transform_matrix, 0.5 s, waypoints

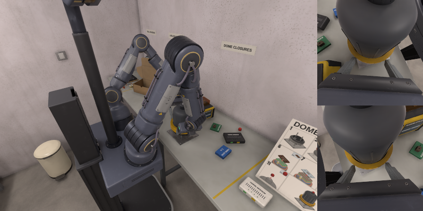R 345 -139 942, 22 52 -83, 93 -37 2, 90. L 398 -6 943, -21 -52 -83, -93 37 1, 88. Base. Camera -90 -643 1548, 40 74 -54, 86 -51 -7
right matrix: 0.295 0.930 0.218 0.345 0.773 -0.367 0.518 -0.139 0.562 0.015 -0.827 0.942; gripper: 0.090
left matrix: -0.301 -0.930 -0.211 0.398 -0.771 0.368 -0.520 -0.006 0.561 0.006 -0.828 0.943; gripper: 0.088
base: 0.000 0.000 0.000

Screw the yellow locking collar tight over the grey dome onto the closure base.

right matrix: 0.479 0.813 0.332 0.329 0.667 -0.582 0.464 -0.133 0.571 -0.001 -0.821 0.946; gripper: 0.104
left matrix: -0.491 -0.800 -0.345 0.414 -0.655 0.600 -0.460 -0.016 0.575 0.000 -0.818 0.947; gripper: 0.103
base: 0.000 0.000 0.001
